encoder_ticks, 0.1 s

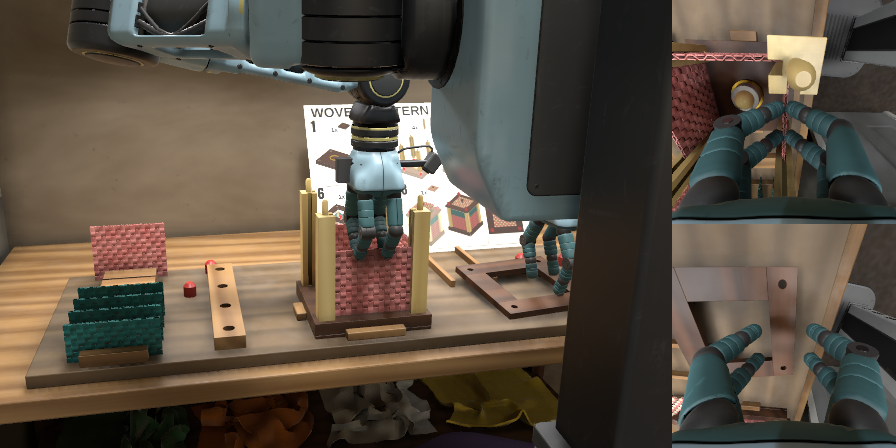R joints 102 34 -129 123 -101 58 79, 350 -114 69, 2 0 -100, -98 -19 -2, 46, tips 19 -31 131, 19 31 131, -19 31 131, -19 -31 131. L joints 93 56 -108 135 81 -78 85, 322 163 131, -2 1 -100, -100 -9 2, 0, tips 18 9 129, 19 -6 128, -19 -7 129, -19 8 128. Torso joints 734. Base. Camera -502 333 414, 95 -14 -28, -15 -99 0
3210,2430,585,3450,898,2706,2947,46,19,-31,131,19,31,131,-19,31,131,-19,-31,131,3103,2684,818,3588,2964,1156,3016,0,18,9,129,19,-6,128,-19,-7,129,-19,8,128,734,0,0,2048

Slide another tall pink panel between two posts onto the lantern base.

3210,2430,585,3450,898,2705,2946,46,19,-31,131,19,31,131,-19,31,131,-19,-31,131,3100,2683,815,3589,2957,1159,3018,0,18,0,125,19,6,122,-19,8,121,-19,-8,120,734,0,0,2048
